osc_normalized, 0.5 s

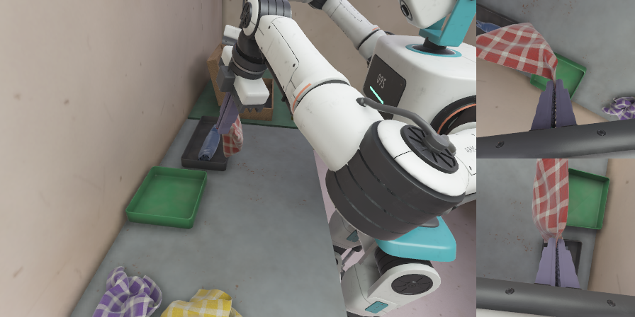R 495 -124 323, 20 20 -96, 98 -2 20, 3. L 492 92 325, 30 -29 -91, -43 81 -40, 3. Base. Camera 409 623 624, 7 -81 -58, -99 -11 4

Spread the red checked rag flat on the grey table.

[0.000, 0.000, 0.000, 0.000, 0.000, 0.000, 1.00, 0.003, -0.008, 0.000, -0.069, 0.173, 0.509, 1.00, 0.000, 0.000, 0.000]
